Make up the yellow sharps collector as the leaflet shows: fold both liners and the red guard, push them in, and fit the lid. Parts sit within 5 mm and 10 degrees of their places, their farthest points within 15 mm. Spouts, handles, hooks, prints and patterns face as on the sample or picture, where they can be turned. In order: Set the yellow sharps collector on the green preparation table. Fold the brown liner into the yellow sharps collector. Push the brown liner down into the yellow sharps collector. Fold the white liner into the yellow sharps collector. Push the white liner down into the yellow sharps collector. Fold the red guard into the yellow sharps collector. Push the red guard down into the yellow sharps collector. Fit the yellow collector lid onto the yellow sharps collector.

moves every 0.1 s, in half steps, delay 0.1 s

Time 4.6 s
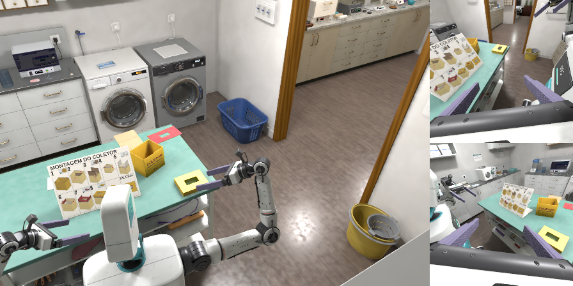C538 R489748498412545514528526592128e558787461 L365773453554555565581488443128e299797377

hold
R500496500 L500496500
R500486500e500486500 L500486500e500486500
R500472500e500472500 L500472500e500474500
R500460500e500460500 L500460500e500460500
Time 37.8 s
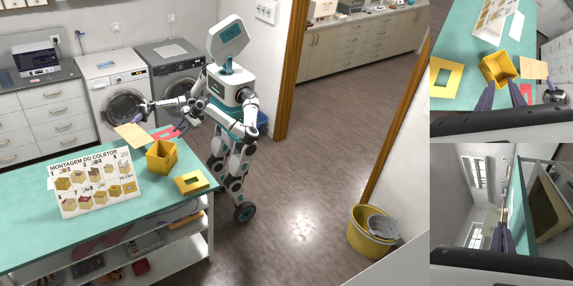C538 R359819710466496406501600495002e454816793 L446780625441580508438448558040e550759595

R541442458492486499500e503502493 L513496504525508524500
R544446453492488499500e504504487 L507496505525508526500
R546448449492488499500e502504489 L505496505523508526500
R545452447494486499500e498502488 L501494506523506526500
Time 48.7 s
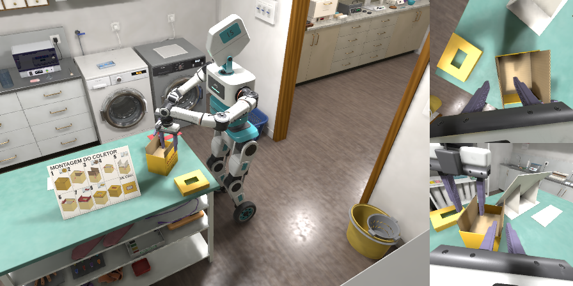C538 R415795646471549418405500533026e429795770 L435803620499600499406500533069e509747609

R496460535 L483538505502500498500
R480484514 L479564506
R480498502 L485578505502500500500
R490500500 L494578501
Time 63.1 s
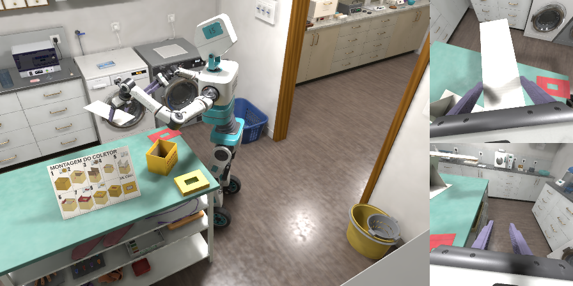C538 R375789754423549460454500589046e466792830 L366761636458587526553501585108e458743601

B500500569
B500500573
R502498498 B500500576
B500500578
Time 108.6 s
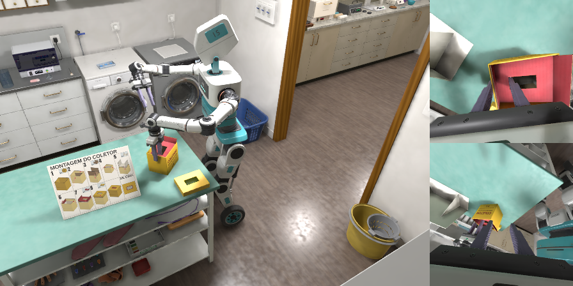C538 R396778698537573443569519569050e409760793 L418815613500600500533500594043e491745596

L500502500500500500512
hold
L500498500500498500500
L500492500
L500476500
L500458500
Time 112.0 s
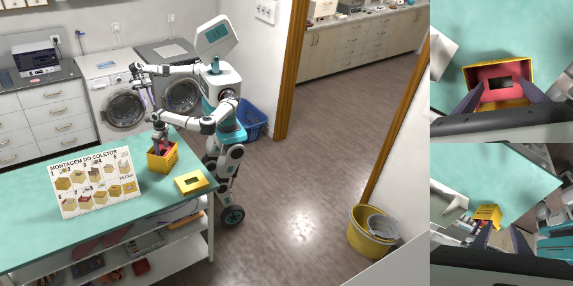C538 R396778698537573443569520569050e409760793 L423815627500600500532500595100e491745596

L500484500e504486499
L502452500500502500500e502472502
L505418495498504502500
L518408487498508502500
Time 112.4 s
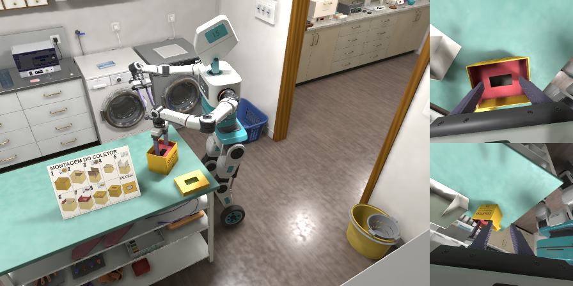C538 R396778698537573443569519569050e409760793 L423808627500600500533500594100e492742596

L543426466494518501500
L567458445490528502460
L579488433490532500460
L581514431489534496460
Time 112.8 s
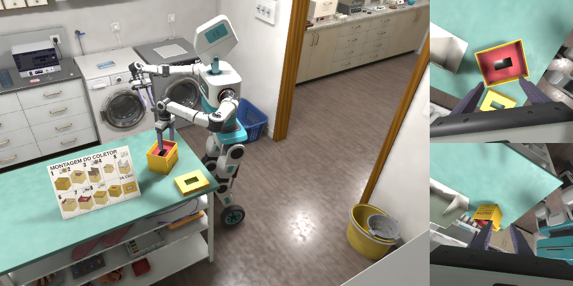C538 R396778698537573443569519569050e409760793 L434795618497600495548506588100e502738592

L575536434487534494500
L572552438488532492460
L568562439490532488462
L564568440492532487500
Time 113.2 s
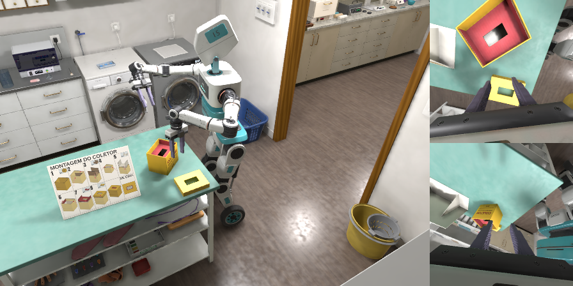C538 R396778698537573443569519569050e409760793 L452805601500599486571510570060e524745588

L563572442495530485500
L559570445497530484500
L550558452499526486500
L538544463500520488500
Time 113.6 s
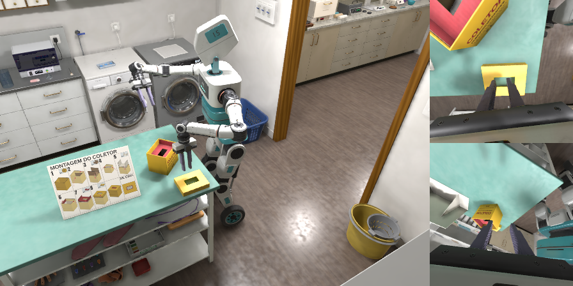C538 R396778698537573443569519569050e409760793 L464819591506598483584504554030e532748588

L521524480
L505508495500504498500
L500500500
hold
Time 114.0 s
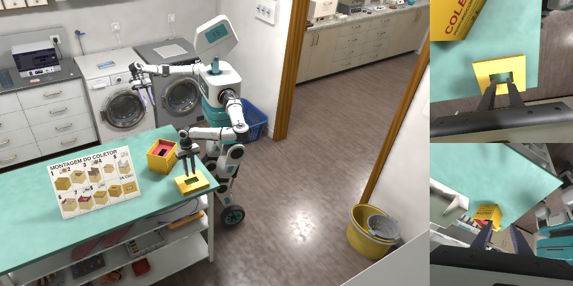C538 R396778698537573443569519569050e409760793 L468823587509598482588500547030e535750589

hold
L502514498
L503528493
L506540491
L506544491
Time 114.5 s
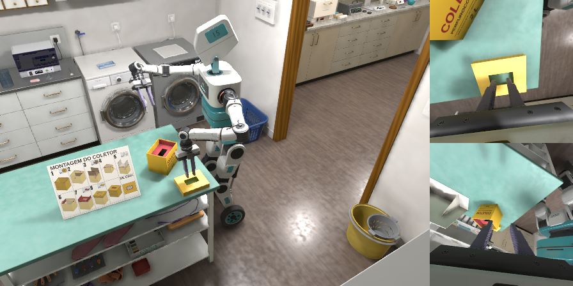C538 R396778698537573443569519569050e409760793 L468827586510598482588500548030e535751589

L505540493
L503532493500500500540
L501522496
L502512498
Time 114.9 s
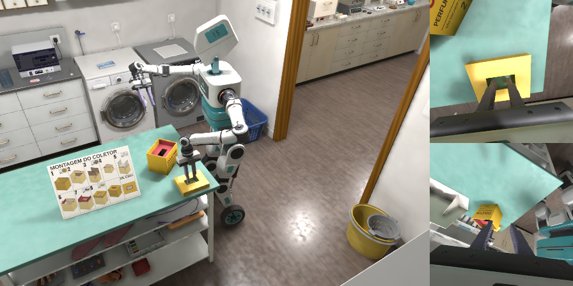C538 R396778698537573443569519569050e409760793 L469836584510598483588500548030e535752588

L500506500
hold
hold
hold
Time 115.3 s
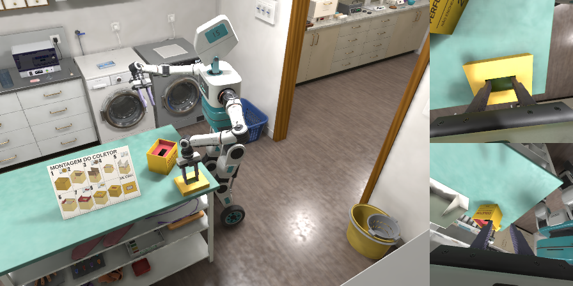C538 R396778698537573443569519569050e409760793 L469837584510598483588500548061e535752588

hold
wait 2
L500482500
L498462502
L492438510500494502500e502486498
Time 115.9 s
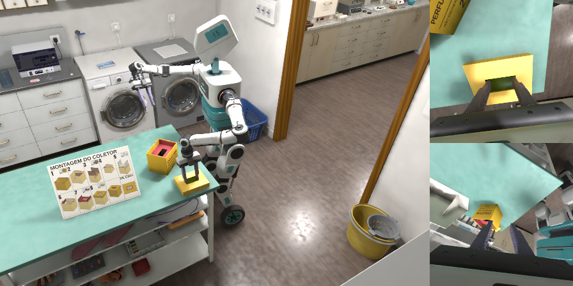C538 R396778698537573443569519569050e409760793 L469833584510598483588500548061e536751589

L484420515500490502500e492482499
Re500500502 L478410522502486500500e477480498
L470410528502482500500
L463412533502480500500
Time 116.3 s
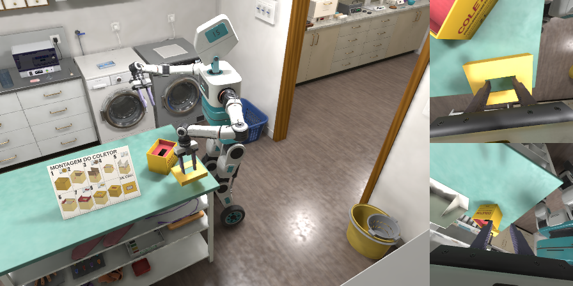C538 R396778698537573443569519569050e410760793 L465816588510598484584500555061e534748588

L460416538502478500500
L455422543502476498500
L448432550502474498500
L441444555500472498500e417462513
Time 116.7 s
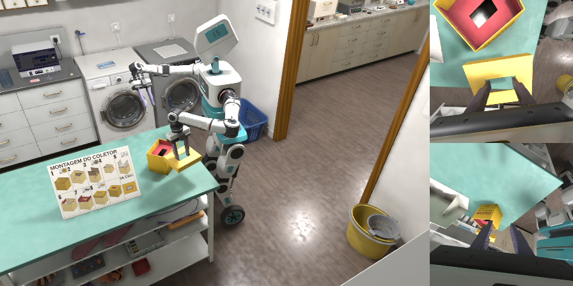C538 R396778698537573443569519569050e410760793 L454797598514598488571499571061e517741589

L436456560497470496500e411454522
L430472563495468495500e408444533
L428486564493468497500e408448541
L426498564491468497500e409456549
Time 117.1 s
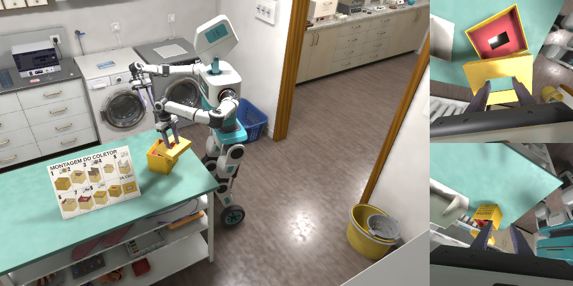C538 R396778698537573443569519569050e409760793 L441790610519597488554499584061e502733593

L428506564491468497500e410466555
L439510554490474500500e426480550
L454510541492480499500
L475508521496490501500
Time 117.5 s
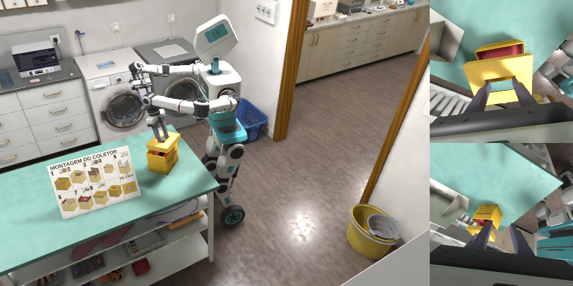C538 R396778698537573443569519569050e409760793 L426791624524596486533505594061e480725607

hold
hold
hold
hold
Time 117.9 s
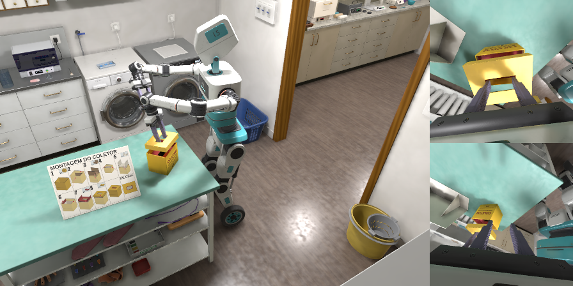C538 R396778698537573443569519569050e409760793 L425792625524596486532506594061e479726608

hold
L491514508
L486528515
L488532512
L495528505
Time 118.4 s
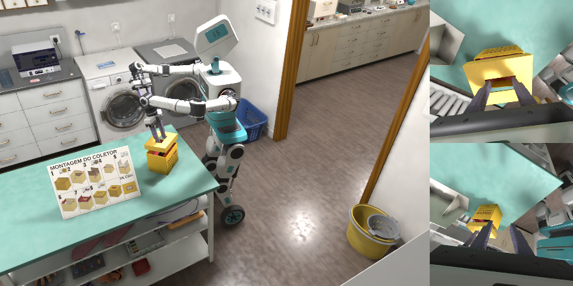C538 R396778698537573443569519569050e409760793 L423796627524596486533506594061e477728609

L498524502
L500520500
L504510491
L508504486
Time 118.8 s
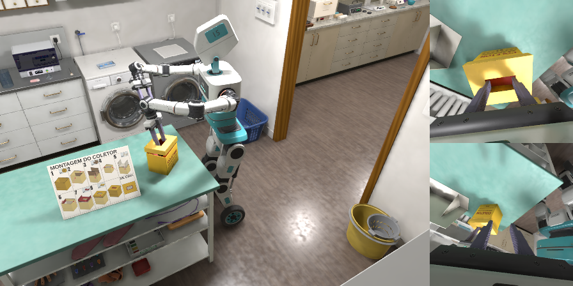C538 R396778698537573443569519569050e409760793 L423801627524596486533506594061e477730608

L504506489504500501500
L501512496507500505500
L502514498509502506500
L504516497512502508500
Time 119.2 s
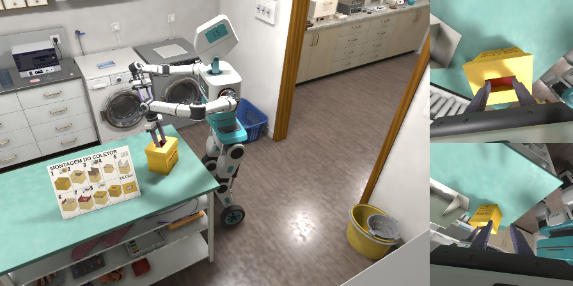C538 R396778698537573443569519569050e409760793 L424802625521597489533503594061e480731605

L502524498509500504500
L502530500
L502534500
L502534500
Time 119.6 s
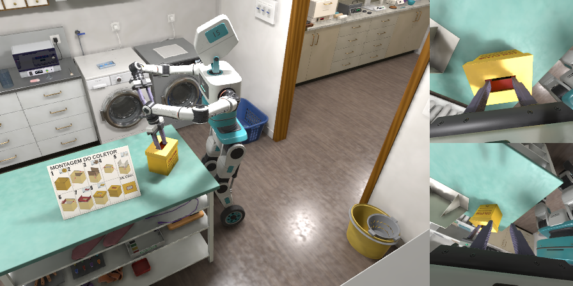C538 R396778698537573443569520569050e410760793 L424805625518598494533500594061e482733603

L502530500
L502524500
L502520498
hold
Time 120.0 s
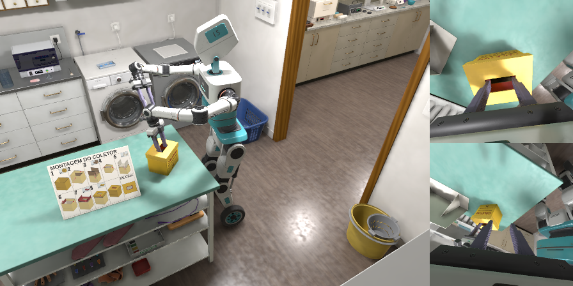C538 R396778698537573443569520569050e410760793 L424810625519598494533500594061e481735603

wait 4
L500518498
hold
L502508500
L502498500
L502492500
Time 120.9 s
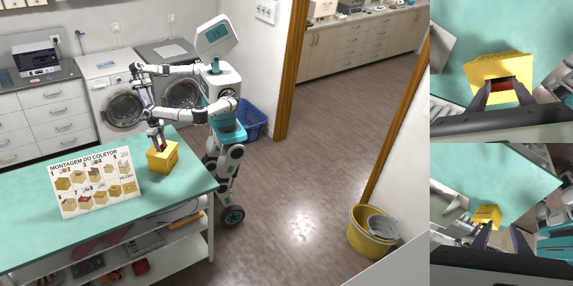C538 R396778698537573443569519569050e410760793 L424809625519598494533500594061e481735603

L502486500
L500488500
hold
hold
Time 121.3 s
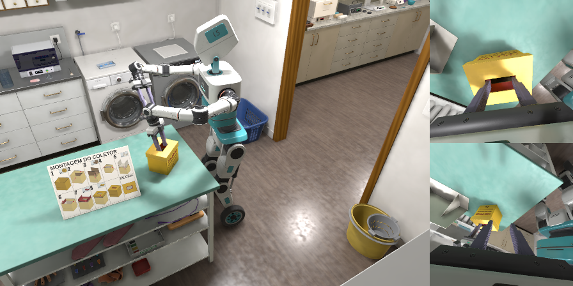C538 R396778698537573443569519569050e409760793 L424808625519598494533499594061e482734603

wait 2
L500500500
L500504500
L500506500
L500506500
hold
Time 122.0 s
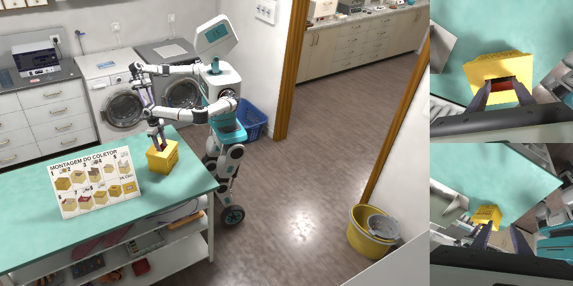C538 R396778698537573443569519569050e409760793 L424809625519598494533499594061e482734603

hold
L500500500500500500490
L500500500500500500490
L500500500500500500490
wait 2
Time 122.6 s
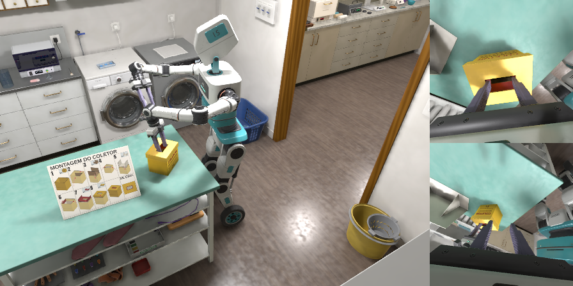C538 R396778698537573443569519569050e409760793 L424809625519598494533500594052e482734603

L500500500500500500490
hold
hold
hold
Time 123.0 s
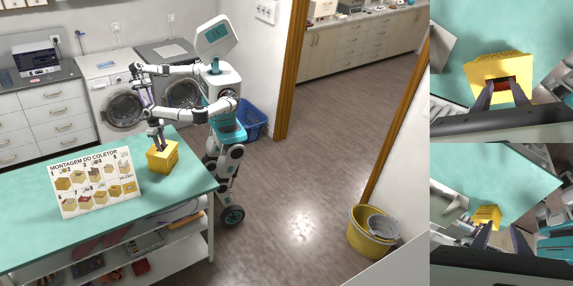C538 R396778698537573443569519569050e409760793 L424809625519598494533500594041e482734603

hold
L498494500
L496480501
L494466503e499480506
L495452505e497476509
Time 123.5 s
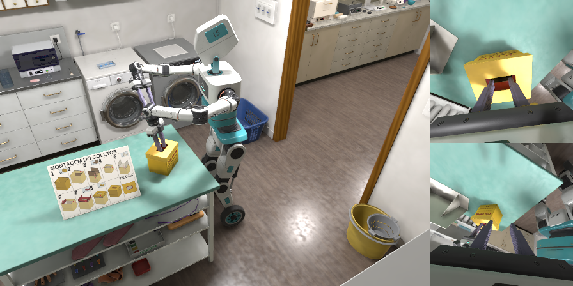C538 R396778698537573443569519569050e409760793 L424806625519598494533500594041e481732604

L503444506e503474506
L516438509e514472499
L526442512e522472496
L529452513
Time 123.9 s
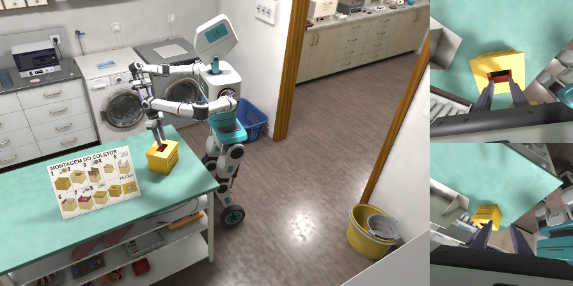C538 R396778698537573443569519569050e410760793 L425795626519598494533500594041e483728604

L522470508
L511488502
L502498500
hold
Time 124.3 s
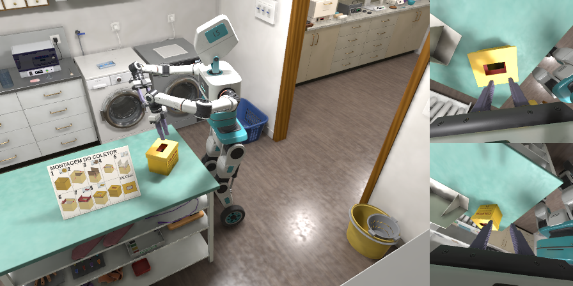C538 R396778698537573443569519569050e409760793 L429788628519598494533500594041e486725603

hold
hold
hold
hold
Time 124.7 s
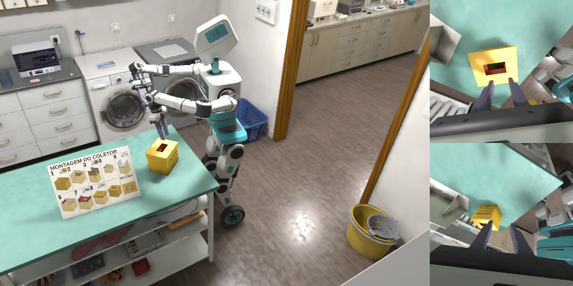C538 R396778698537573443569519569050e409760793 L429788628519598494533500594041e486725603

hold
hold
hold
hold
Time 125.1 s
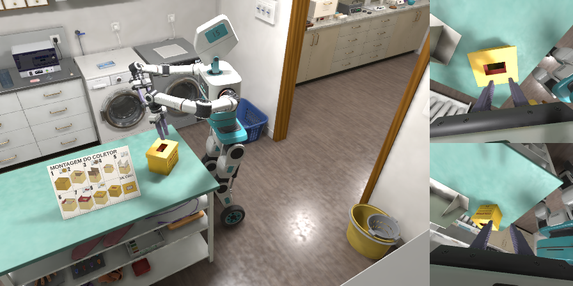C538 R396778698537573443569519569050e409760793 L429788628519598494533500594041e486725603

done
